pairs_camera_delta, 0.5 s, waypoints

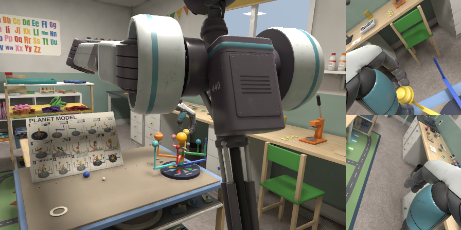R 272 -121 1587, -4 98 20, -29 -20 93, 119, tips 21 -14 152, 30 130 154, 6 130 155. L 71 88 1352, -4 98 19, -80 8 -60, 36, tips 22 -29 153, 34 -85 154, 9 -85 154. Camera 536, 3 -98 -20

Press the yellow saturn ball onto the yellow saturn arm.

R: position x=+0 y=+0 z=+0 thumb thumb_x=+0 thumb_y=+0 thumb_z=+0 index index_x=+0 index_y=+0 index_z=+0 middle middle_x=+0 middle_y=+0 middle_z=+0 | L: position x=+0 y=-2 z=+0 rotation rx=+0.1 ry=+0.0 rz=-0.1 grip=+4 thumb thumb_x=+0 thumb_y=+3 thumb_z=+0 index index_x=+0 index_y=-2 index_z=+0 middle middle_x=+0 middle_y=-2 middle_z=+0
